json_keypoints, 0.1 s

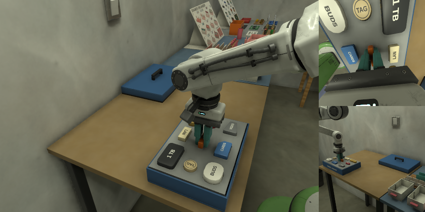R 444 215 70, 0 0 -100, 100 -1 0, 14. Base. Camera 313 694 488, 41 -75 -52, -89 -46 -5
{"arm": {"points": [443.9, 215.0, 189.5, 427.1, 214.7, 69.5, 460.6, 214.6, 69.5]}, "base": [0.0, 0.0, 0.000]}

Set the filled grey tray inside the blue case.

{"arm": {"points": [443.9, 215.1, 189.3, 419.6, 214.9, 69.3, 468.1, 214.6, 69.3]}, "base": [0.2, 0.2, 0.000]}
